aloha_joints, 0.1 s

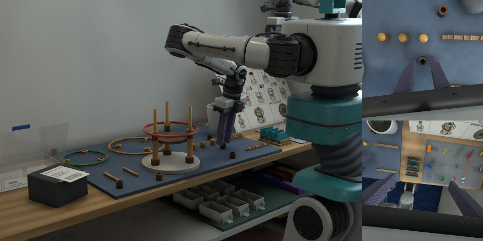R joints 116 46 -94 100 -69 102 -124, 435 -220 303, 0 0 -100, 0 -100 0, 128. L joints 96 21 -115 107 -102 68 -81, 433 71 44, 17 3 -99, 18 -98 0, 32. Torso joints 389. Base. Camera -804 1261 552, 75 -61 -25, -63 -78 0
[1.678, 0.369, -2.002, 1.869, -1.773, 1.186, -1.410, 0.25, 2.033, 0.808, -1.636, 1.753, -1.204, 1.774, -2.168, 1.00, 0.389, 0.000, 0.000, 0.000]

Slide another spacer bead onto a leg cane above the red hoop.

[1.655, 0.363, -2.015, 1.858, -1.800, 1.171, -1.402, 0.25, 2.033, 0.808, -1.636, 1.753, -1.204, 1.774, -2.169, 1.00, 0.389, 0.000, 0.000, 0.000]
